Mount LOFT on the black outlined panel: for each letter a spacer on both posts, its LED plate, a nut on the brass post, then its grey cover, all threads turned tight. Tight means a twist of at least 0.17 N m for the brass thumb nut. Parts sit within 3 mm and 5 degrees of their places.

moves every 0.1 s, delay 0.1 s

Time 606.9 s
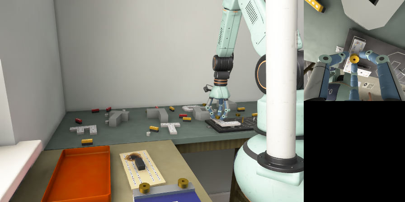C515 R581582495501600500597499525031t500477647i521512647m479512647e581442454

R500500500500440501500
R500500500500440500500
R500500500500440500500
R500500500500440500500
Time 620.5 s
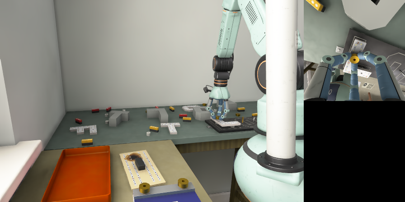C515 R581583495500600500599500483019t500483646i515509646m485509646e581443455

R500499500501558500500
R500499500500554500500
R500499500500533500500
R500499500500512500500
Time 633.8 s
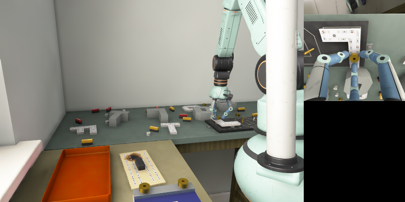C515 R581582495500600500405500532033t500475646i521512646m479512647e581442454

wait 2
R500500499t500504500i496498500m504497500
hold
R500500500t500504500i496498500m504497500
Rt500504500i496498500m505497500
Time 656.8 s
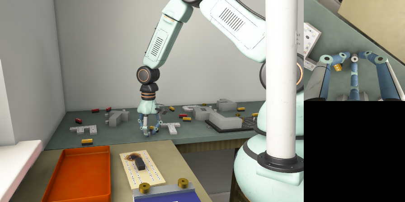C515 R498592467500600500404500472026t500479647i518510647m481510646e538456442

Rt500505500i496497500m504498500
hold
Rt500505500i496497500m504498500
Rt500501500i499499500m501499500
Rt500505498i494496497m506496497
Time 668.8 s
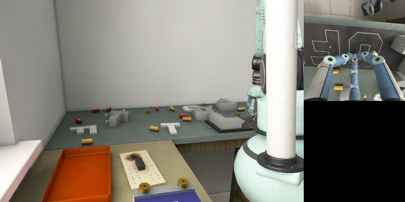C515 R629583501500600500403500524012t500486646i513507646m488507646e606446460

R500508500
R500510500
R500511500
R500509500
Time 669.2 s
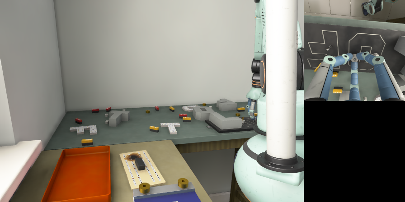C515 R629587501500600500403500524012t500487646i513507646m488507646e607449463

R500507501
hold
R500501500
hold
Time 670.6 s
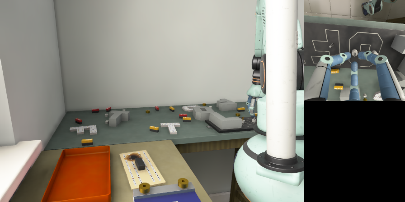C515 R629581501500600500403500524023t500480646i517510646m483510646e606446459

Rm499501501
R499499501t500494500i506503500m494503500
R495495505t500482500i516509500m484509500
R489491510t500471500i525514500m475515500
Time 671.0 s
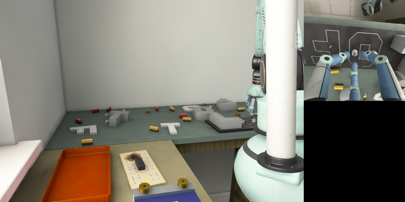C515 R628581501500600500403500524032t500476647i520512646m479512647e605445459

R480491519500501499500t500467500i531518500m469518500
R472492527t500472500i528516500m472516500
R466496532500502500500t500481499
R462498536m491505499
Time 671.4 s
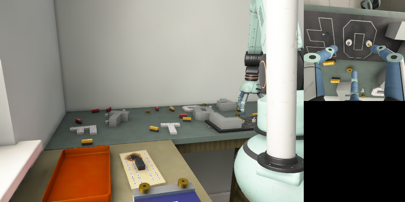C515 R619577511501600500403501525109t500437647i554531647m446531648e599446461

R461499537500501501500
R460499538500501501500
R460500538501502501500
R460500538501502500500
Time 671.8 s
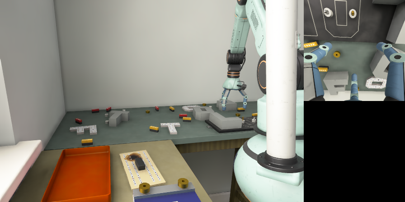C515 R602577527501600499404501528121t500431646i559534647m440534647e591453468

R460500538
R460500538500501501500
R460500537500502501500
R460501538
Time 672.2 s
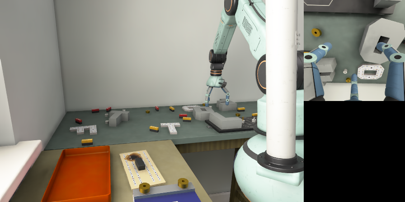C515 R582577546501600499405501530121t500431646i559534647m440534647e584463476

R461503538501501500500
R463507536501502501500
R471515527
R482522517
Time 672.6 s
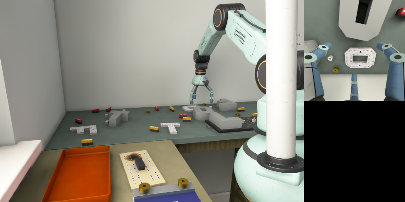C515 R568579560501600499405501532121t500431646i559534647m440534647e577478484

R492520509501500500500
R497514503
R499507501
hold
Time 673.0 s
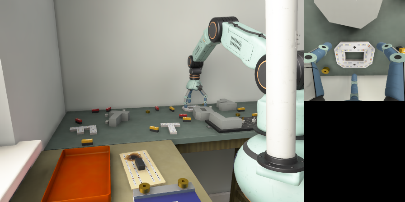C515 R565587563501600500405501532121t500431646i559534647m440534647e576484486

hold
hold
R500507500
R500513500
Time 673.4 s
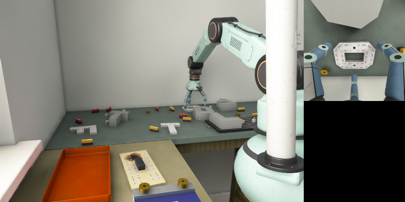C515 R565588563501600500405500532121t500431646i559534647m440534647e576485486

R500513500
R500508500
R500504499
hold
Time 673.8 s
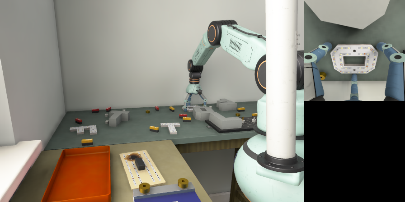C515 R565592563500600500405500532121t500431646i559534647m440534647e576487487

hold
Ri501500500
Rt500508500i496498500m504498500
Rt500507500
Rt500504500i496497500m504498500
Rt500501500i496497500m505497500
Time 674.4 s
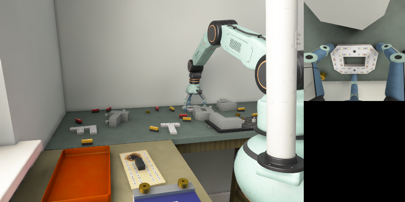C515 R565592563500600500405500532113t500438646i556533646m443533646e576487487

Ri495497500m505497500
Rt500501500i495497500m505497500
Rt500502500
Rt500499501i498499501m502499501
Rt500503501i493496501m507496501
Rt500507501i487493501m513493501
Rt500510500i484491500m516491500
R501501500
R501499500
R500494500
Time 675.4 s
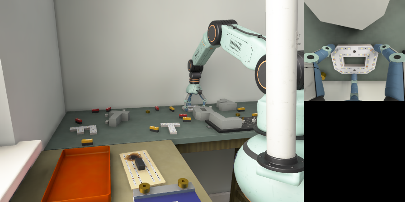C515 R565592563500600500405500532106t500439647i553530646m447530646e576487487

R500487500
R502478498500502500500
R505472494500504500500
R513470485500511500500i486494500m514492500
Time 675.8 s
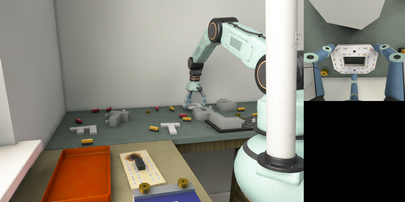C515 R565585562500600500406500534106t500439647i553530646m447530646e577480485

R522474475500518500500
R528483467500523500500t500508500i487494500m513493500
R531494464499526500500
R532499463499527500500
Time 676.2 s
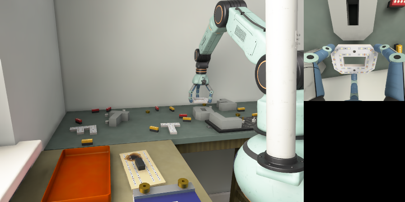C515 R575576551500600501419500559106t500439647i553530646m447530646e581464476

R533500463499526500500i488494501
R533500461499527500500
R532500462499527499500
R533500462499527499500
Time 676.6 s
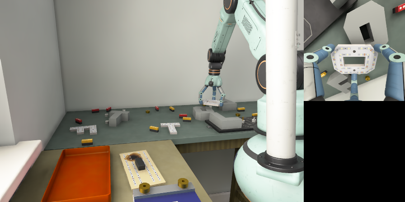C515 R589576534500600500449500586106t500439647i553530647m447530646e587453468

R533500462500527500500i486493500m514492500
R533500462500527500500t500509500m515492500
R533499462499527500500
R533499462499527500500
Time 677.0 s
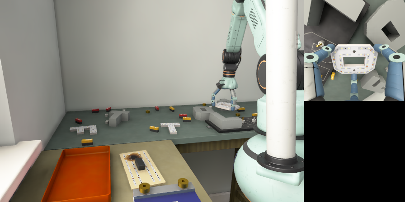C515 R603576517500600501488499599106t500439647i553530647m447530646e593446460

R531500464499526499500
R527502468499522499500
R521504475500517500500
R514505484500512500500
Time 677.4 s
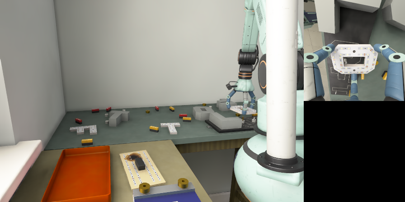C515 R615576503500600500523500597106t500439647i553530647m447530646e598442455

R508505491499506499500
R503504497499502499500
hold
R500500500500500500500
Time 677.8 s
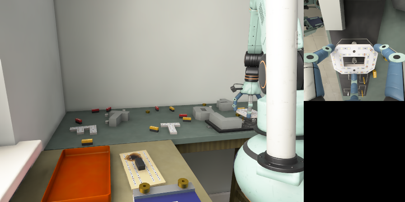C515 R619578499501600500532500595106t500439647i553530647m447530646e599442456

hold
R500500500
R499503500
R499507500
R500507500
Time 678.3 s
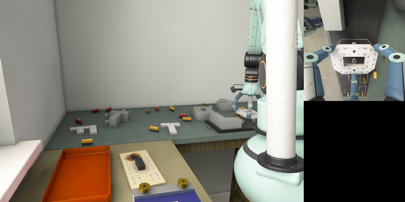C515 R618580499500600500532500595106t500439647i553530647m447530646e600443457

R500506500
R500505500
R500505500
R500505500i486494500m514493500
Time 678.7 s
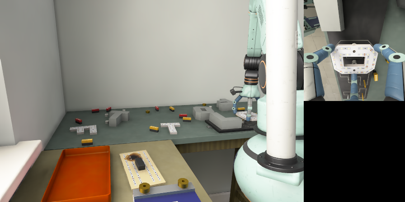C515 R618582499500600500532500595106t500439647i553530647m447530646e600444458

R500505500
R500507500
R500508500
R500505500
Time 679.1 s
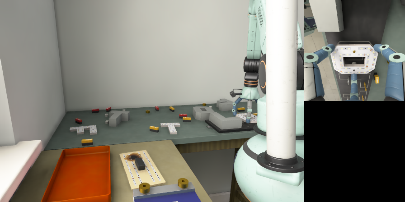C515 R618585499500600500532500595106t500439647i552530647m447530646e600446460

R500502500
hold
hold
R500499500t500506500i490496500m511494500
R500498500t500502500i497499500m504498500
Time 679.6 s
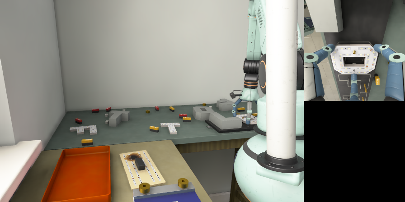C515 R618586499500600500532500595106t500439647i553530647m447530646e601446461

R500495500t500499500i501501500m499501500
R500493500t500497500i503502500m497502500
R500491500t500495500i504502500m496502500
R500490500t500492500i507504500m494504500
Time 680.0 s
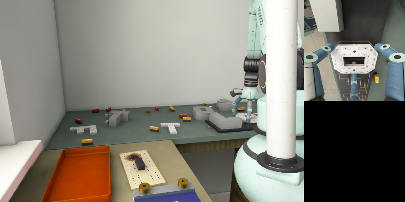C515 R618583499500600500532500595113t500436647i556532647m444532646e600445459

R500494500t500495500i505503500
Rm498502500
R500500500
hold
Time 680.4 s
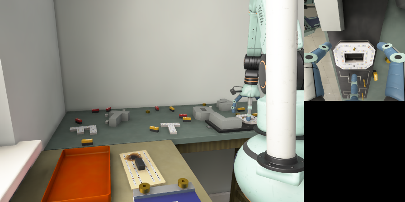C515 R618581499500600500532500595123t500431647i560535647m440535646e600444458

hold
R496493501501498501500t500514500i490494500m511494500
R490486504500496501500
R479484508500493500500i490495500m511494500
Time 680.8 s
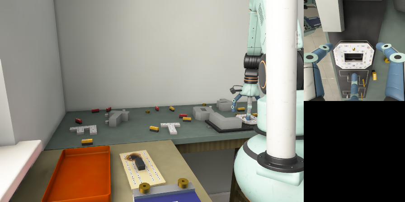C515 R616578500500600500529500596104t500442647i553530647m448531646e599442456

R468486512500489499500i490495500m511494500
R458490516500486500500t500502500i490494500m511494500
R452494518500484500500t500503500i490494500m510494500
R451498518500483500500t500507500i490494500m510494500
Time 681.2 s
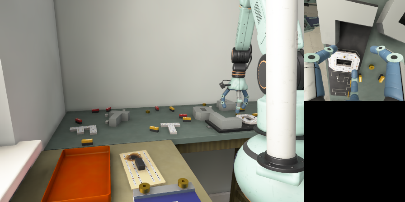C515 R599574506501600500510499600083t500446647i542524647m460524646e590441454

R451499518500483501500t500508500i490494500m510494500
R451500519500483501500t500510500i489494500m510494500
R451500518500483501500t500512500i489494500m510494500
R450500518500483501500t500512500i489494500m510494500
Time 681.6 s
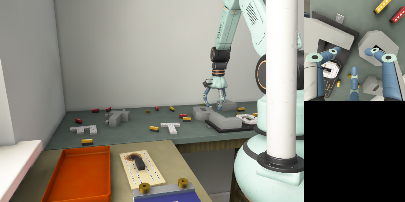C515 R578573515501600500483500599057t500458647i529517647m472517647e581445457

R451500518500483501500t500512500i495497500m504497500
R450500519500482500500t500512500i495497500m504497500
R450500519500483500500t500502499i496498499m503498499
R451500518501483501500t500504498i491494497m509495497
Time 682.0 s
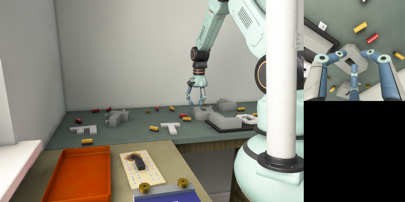C515 R556573523501600500459501591037t500471647i522513647m478513646e571451462

R451500518501483501500t500502499i498499499m501499499
R451500519500483501500t500507499i496497498m504498499
R451501519500483501500t500509498i493496497m506496497
R451501518500483501500t500501501i503502501m498502501
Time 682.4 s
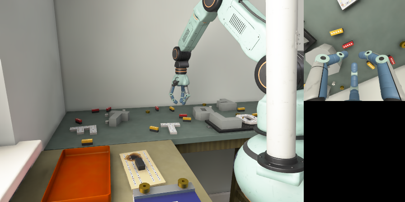C515 R535574531500600500437500577024t500477645i516509644m483509644e562460466

R450500518501483500500t500498501i502501501m499501501
R451501519501483500500t500497502i506504503m494503503
R451504519500483501500
R451509518500483501500
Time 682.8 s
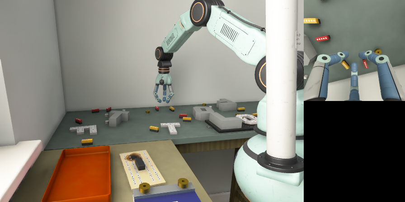C515 R513574540501600500419501559031t500475646i520512646m480511646e552474471

R453514517501484501500
R464520514501488501500
R477522509501492501500
R488519505
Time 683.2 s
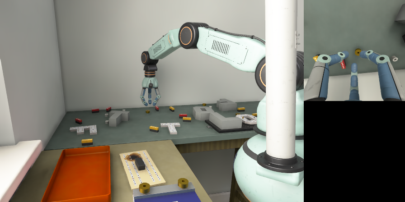C515 R497583546500600500409500541033t500475647i521512647m479512647e544495476

R495513502
R499506501500500500500
hold
hold
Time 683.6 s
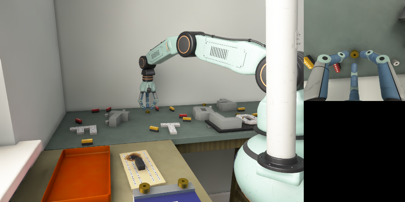C515 R496586546501600500409500541033t500475647i521512647m479512647e543499476

hold
R500508500
R500515500
R500515500
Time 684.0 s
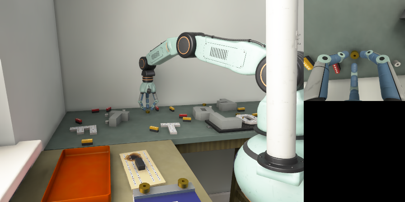C515 R496589546501600500409500541033t500475647i521512647m479512647e543501477

R500509500
R500504500
hold
hold
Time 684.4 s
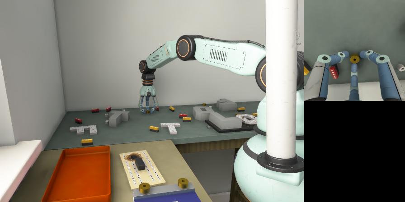C515 R496592546500600500409500541033t500475647i521512647m479512647e542502477

Rt500505500i495497500m505498500
hold
Rt500505500i495497500m505498500
Rt500502500i497498499m503498499
Rt500507497i491495495m509495495
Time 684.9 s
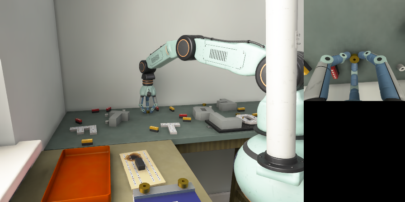C515 R496591546500600500409500541023t500481647i516509647m483510647e542502477

Rt500511495i485491492m515492492
Rt500511495i485492492m515492492
R500498500t500513494i483491490m516490491
R500492500m516490491
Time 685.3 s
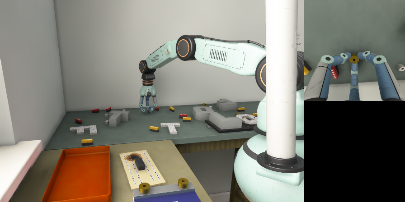C515 R496591546500600500409500541019t500482646i515508646m485509645e542502477

R502482500500499500500
R509474497500497500500m516491491
R520469492500494500500
R531471487500490500500
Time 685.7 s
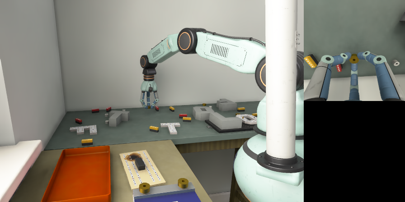C515 R500581544500600500407500537019t500482646i515508646m485509645e545490475

R543477483500486500500
R550486480500484500500
R552493479499483499500
R552498479499483499500
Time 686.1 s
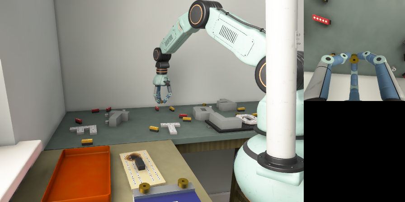C515 R520574536500600501401500515019t500482646i515508646m485509645e555467469

R552500479499484499500
R552500479500484499500
R553500479500483499500
R551500479499483499500
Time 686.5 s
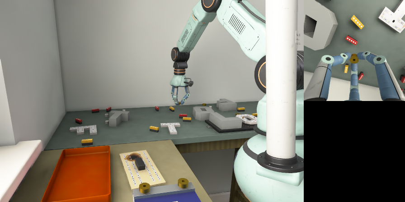C515 R543574527500600501401500490019t500482646i515508646m485509645e566455464

R552500479499483499500
R552500480499483500500
R553500479500483500500
R551500479500484499500
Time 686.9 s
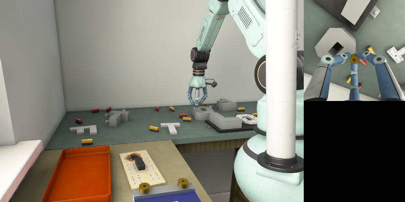C515 R569574516499600501408500462019t500482646i515508646m485509645e576447459

R551499480500484499500
R552500480500483499500
R552500479499483499500
R552501479499483499500
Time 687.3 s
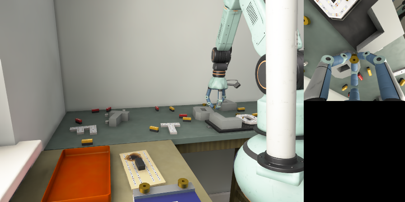C515 R589574508500600500418500443019t500482646i515508646m485509645e586442455

R552503480500483499500
R546505482500485499500
R539507484500487499500
R528509489500490499500
